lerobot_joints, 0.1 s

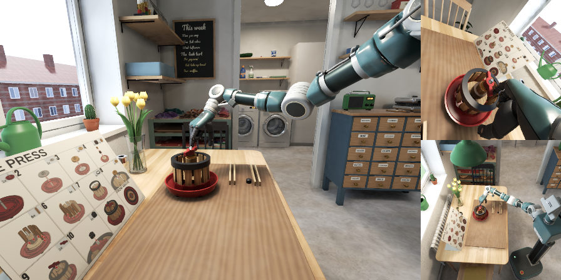R joints 14 57 32 47 70 -84 -72, 405 -668 919, 1 0 -100, 94 35 1, 49, tips 15 4 124, 14 92 125, 7 44 74, -10 40 66, -22 40 59. Torso joints 769. Base. Camera 595 99 1136, -28 -93 -24, -96 29 -1
{"j1.pos": 13.9, "j2.pos": 56.6, "j3.pos": 32.2, "j4.pos": 47.4, "j5.pos": 69.7, "j6.pos": -83.9, "j7.pos": -72.5, "grip.pos": 51, "thumb_x.pos": 15.3, "thumb_y.pos": 3.7, "thumb_z.pos": 124.1, "index_x.pos": 14.4, "index_y.pos": 92.1, "index_z.pos": 125.1, "middle_x.pos": 6.6, "middle_y.pos": 43.7, "middle_z.pos": 74.2, "ring_x.pos": -9.9, "ring_y.pos": 40.2, "ring_z.pos": 65.8, "little_x.pos": -21.9, "little_y.pos": 39.6, "little_z.pos": 59.1, "t1.pos": 768.6, "forward.pos": 0.0, "left.pos": 0.0, "turn_left.pos": 0.0}

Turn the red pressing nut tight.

{"j1.pos": 3.6, "j2.pos": 53.1, "j3.pos": 39.1, "j4.pos": 59.7, "j5.pos": 70.6, "j6.pos": -85.1, "j7.pos": -67.0, "grip.pos": 49, "thumb_x.pos": 15.4, "thumb_y.pos": 3.8, "thumb_z.pos": 124.2, "index_x.pos": 14.4, "index_y.pos": 88.9, "index_z.pos": 125.1, "middle_x.pos": 6.6, "middle_y.pos": 43.8, "middle_z.pos": 73.6, "ring_x.pos": -10.0, "ring_y.pos": 40.0, "ring_z.pos": 65.1, "little_x.pos": -21.7, "little_y.pos": 39.6, "little_z.pos": 59.1, "t1.pos": 768.6, "forward.pos": 0.0, "left.pos": 0.0, "turn_left.pos": 0.0}
